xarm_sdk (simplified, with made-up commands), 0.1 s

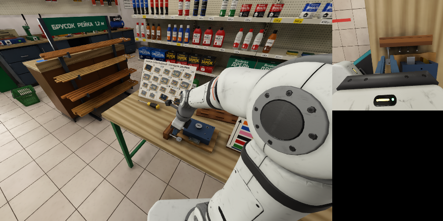R 426 87 77, 13 20 -97, 85 -52 0, 14. Base. Camera 9 148 563, 77 -2 -64, -3 -100 0
arm.set_servo_cartesian([426.4, 87.2, 77.0, 179.8, -13.8, 58.7])
arm.set_gripper_position(105)
base.move(0.0, 0.0, 0.0)

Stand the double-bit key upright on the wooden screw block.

arm.set_servo_cartesian([424.4, 82.8, 68.3, 179.6, -22.5, 58.2])
